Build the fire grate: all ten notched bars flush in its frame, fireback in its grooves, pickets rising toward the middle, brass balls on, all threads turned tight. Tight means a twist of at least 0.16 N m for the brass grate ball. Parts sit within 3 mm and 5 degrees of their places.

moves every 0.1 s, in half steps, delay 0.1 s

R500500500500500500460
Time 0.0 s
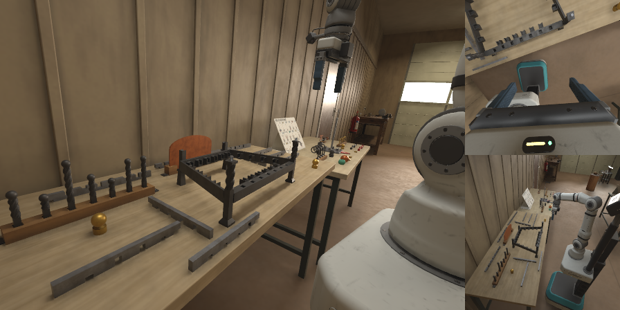C515 R570491417499600501578500563110e586412327

R497502501500500500460
R491504500500500500460
R474516498500498500460
R451530495500496500460
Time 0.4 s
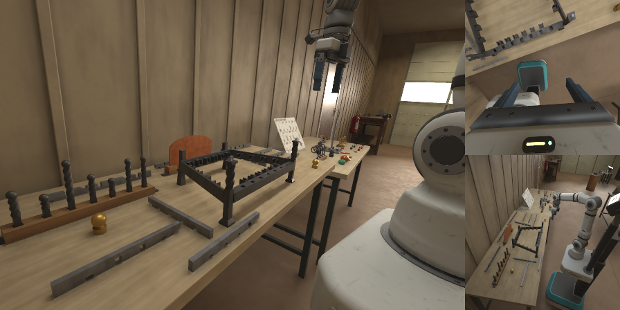C515 R568492416499600501578500563087e586412327

R426546495500494500460
R408558495500492500460
R397564494500492500464
R394566492500492500500
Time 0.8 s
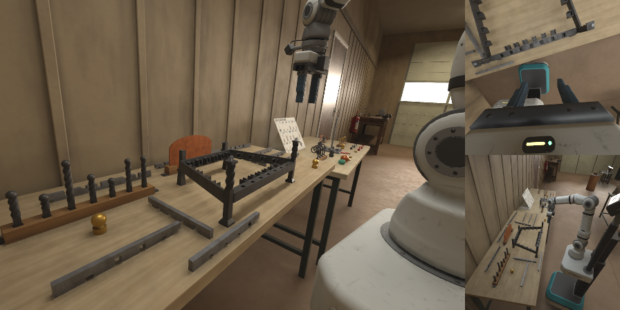C515 R550504415500600500574500567051e582413334

R394566492499492502500
R393566494499490502500
R395566495501490503500
R393566494502492501500
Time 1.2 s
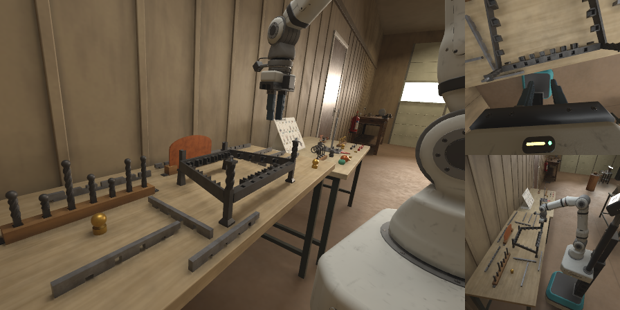C515 R527518414500600500570500572033e572416345

R393566494500492500500
R393566494499492502500
R393568494499492502500
R393566494501492503500
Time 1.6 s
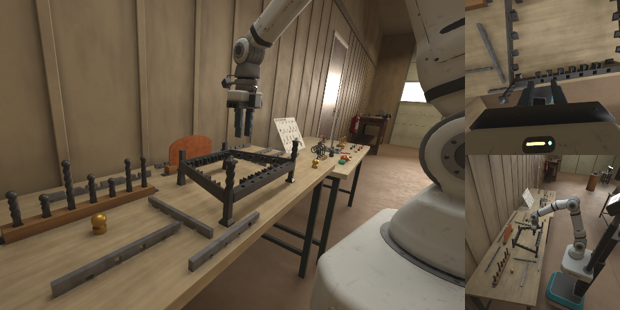C515 R505532413501600500566500575033e557422355

R395566495501492503500
R399566495499492502500
R414564496500492500500
R434558497502494501500
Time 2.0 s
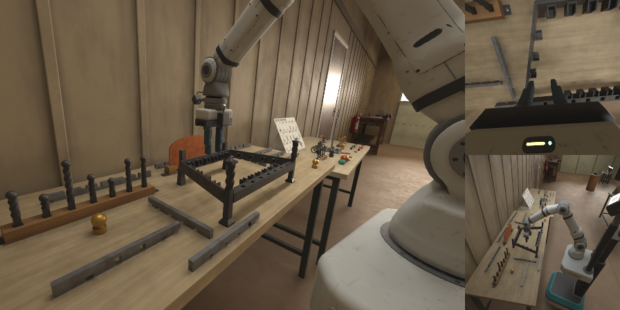C515 R484546411501600499561500579033e541433362

R461542498
R482524500
hold
R500502500
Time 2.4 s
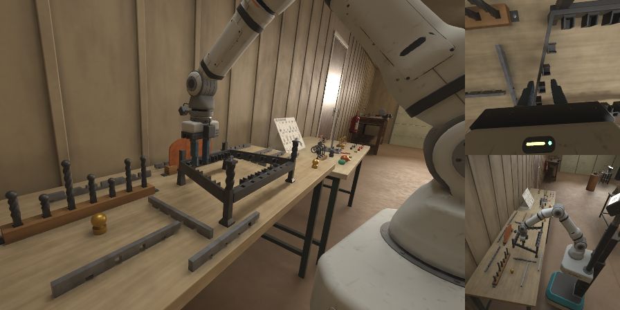C515 R479552411500600500560500580033e536437364

hold
hold
hold
R497498496
R495494488500502500500
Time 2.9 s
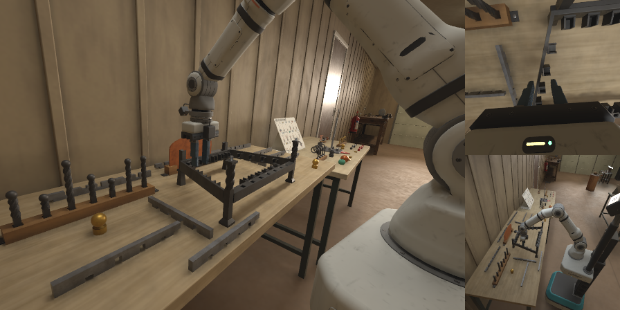C515 R479552411500600500560500580033e536437364

R486486466500508500500
R477476443500514500500
R468466423500520500500
R464462409500524500500
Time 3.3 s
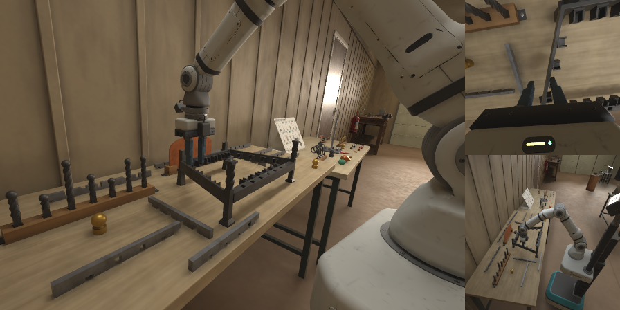C515 R474547400500600500568500574033e536434357

R461460401500526500500
R458458402500526500500
R459462405500526500500
R463470411497524501500
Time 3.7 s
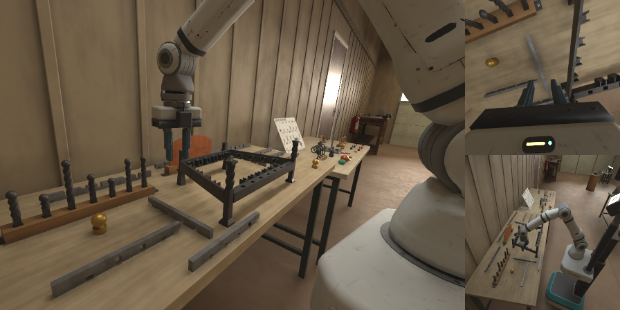C515 R465539380500600501580499559033e536429346

R471484429497520501500
R480498451500514500500
R490506475
R496506491
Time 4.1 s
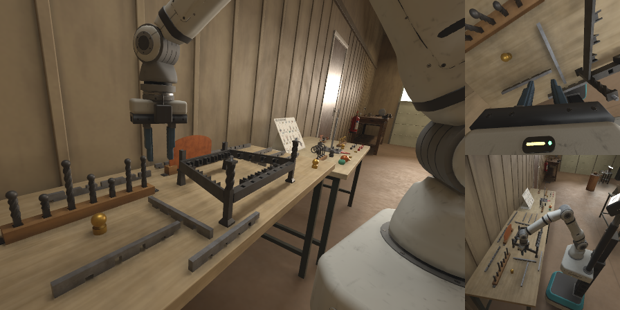C515 R461538368500600501586499551033e535429341

R500504500
hold
R500500500
hold
hold
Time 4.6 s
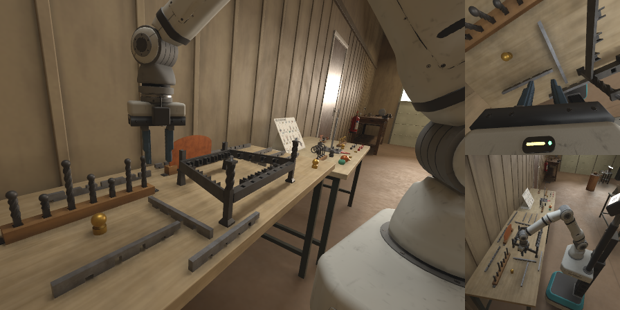C515 R461538368500600500586500551033e534429341

B502500503
B508500514
B517500530
R496502498 B526501549
B534502567
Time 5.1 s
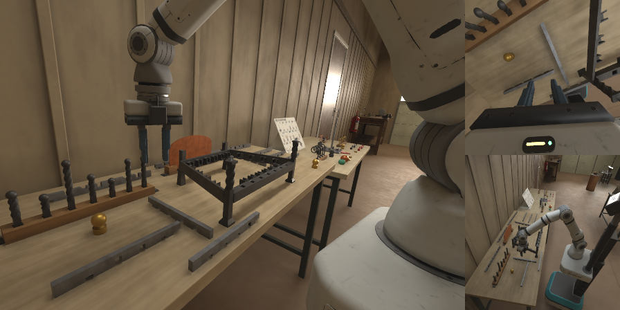C515 R456538367500600500585500553033e529429343

R499500497 B540504583
B545505592
B547507600
R501498498 B548510601
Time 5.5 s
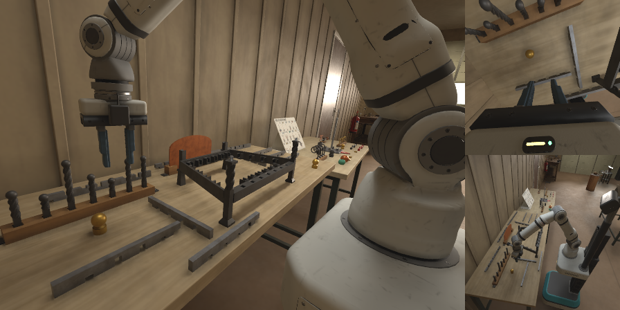C515 R438538354500600500574500567033e513429342

B546511593
B539511579
B532514561
B523517537
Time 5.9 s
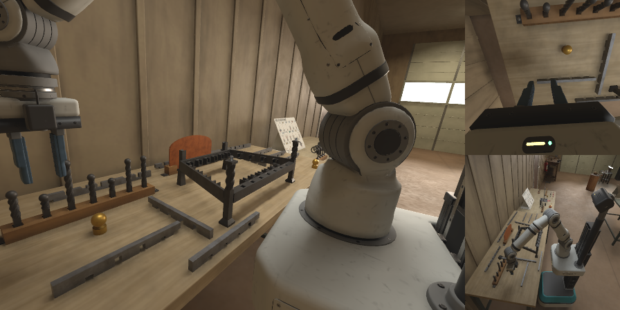C515 R421538330500600500555500583033e497429338

R498502501 B512519518
R504498502
hold
hold
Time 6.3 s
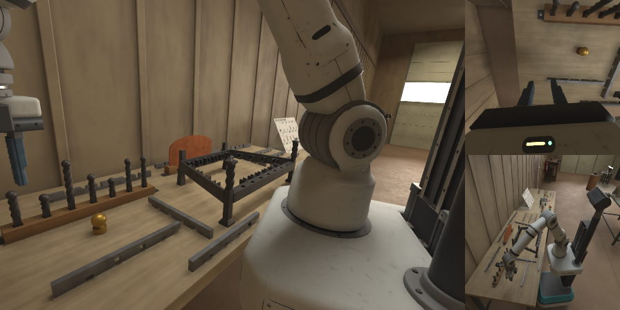C515 R418538326500600500551500586033e495429338

R498500501
hold
hold
R500500500
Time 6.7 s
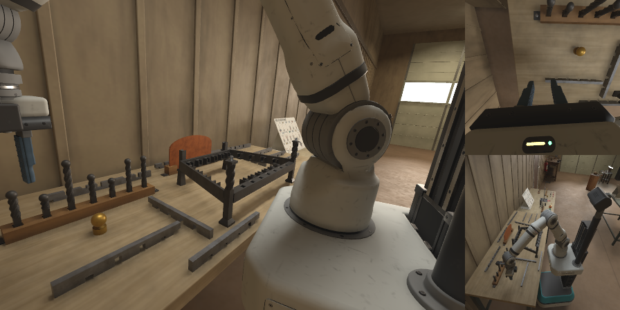C515 R418538326500600500551500586033e496429338

hold
hold
hold
B500500500
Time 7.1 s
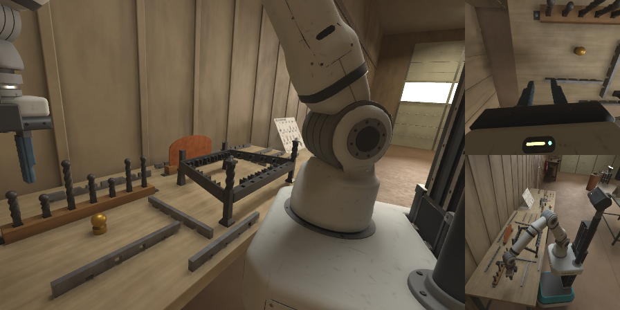C515 R418538326500600500551500586033e496429338

E488499
E461498
E428495
R498502504 E402494
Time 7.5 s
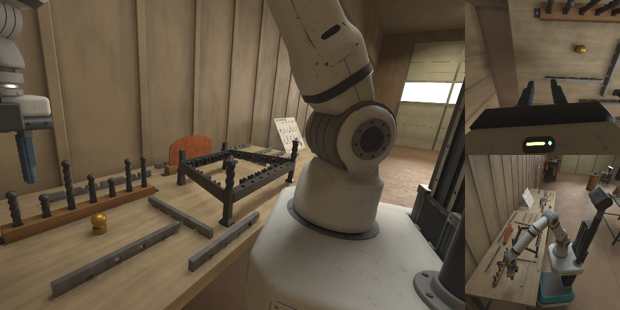C515 R419538325500600500551500586033e496429337

R501498502 E395493
E409494
E441496
hold
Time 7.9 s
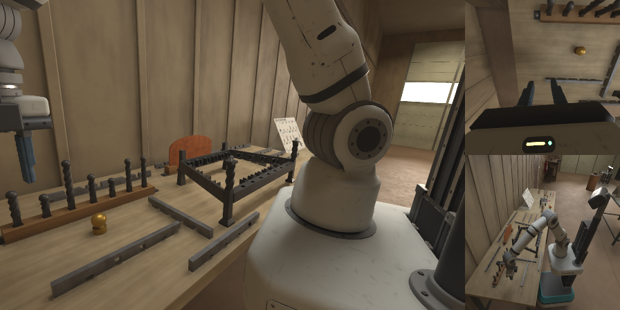C515 R418538326500600500551500586033e496429337

hold
hold
hold
hold
